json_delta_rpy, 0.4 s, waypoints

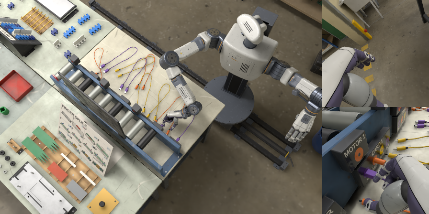R 659 -199 64, 68 0 -74, 0 -100 0, 21, tips 15 21 124, 15 72 126, 7 43 74, -10 41 66, -22 39 59. L 451 399 417, 0 0 -100, -100 0 0, 96, tips 15 12 123, 21 -106 124, 4 -106 125, -13 -107 122, -28 -104 102. Base. Camera 1171 133 1880, -31 -22 -93, -52 85 -3

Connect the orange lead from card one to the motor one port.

{"right": {"position": {"x": -0.4, "y": 7.9, "z": -29.4}, "rotation": {"roll": -0.1, "pitch": -1.6, "yaw": 5.2}, "thumb": {"thumb_x": 0.2, "thumb_y": 0.3, "thumb_z": 0.0}, "index": {"index_x": -0.1, "index_y": -0.4, "index_z": 0.0}, "middle": {"middle_x": 0.0, "middle_y": 0.4, "middle_z": -0.7}, "ring": {"ring_x": -0.1, "ring_y": 0.1, "ring_z": -0.7}, "little": {"little_x": 0.4, "little_y": 0.2, "little_z": -0.1}}, "left": {"position": {"x": 0.2, "y": 0.3, "z": -0.1}}}
